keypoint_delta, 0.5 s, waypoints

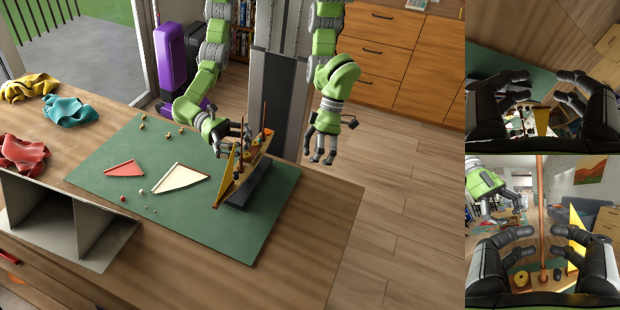R 41 714 781, 74 1 -67, -67 0 -74, 22, tips 18 -19 131, 18 19 130, -18 19 130, -18 -19 131. L 239 735 752, -20 90 -38, 9 -37 -92, 37, tips 19 27 131, 18 -26 131, -18 -26 131, -18 26 131. Base. Camera 935, 1 69 72, 100 -1 0

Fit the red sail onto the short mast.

R450501533495475495486476492t500499500i500500500m500500500r500499500 L500500500500502504500498496t500500500i500500500m500501499r500500500 B500500500
